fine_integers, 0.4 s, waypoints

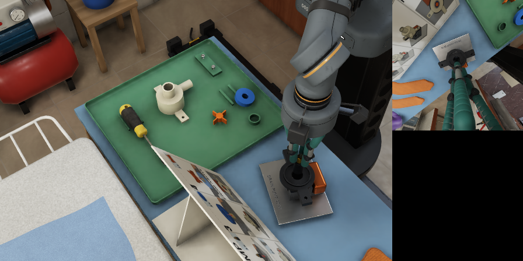R 487 340 961, -1 -1 -100, 0 -100 1, 13. Base. Camera 933 727 1862, -28 -51 -81, -83 55 -6
48697,33974,96087,31346,-34,-83,1267,0,0,0

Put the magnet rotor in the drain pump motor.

48630,33932,93633,31349,-29,-58,0,-1,0,0
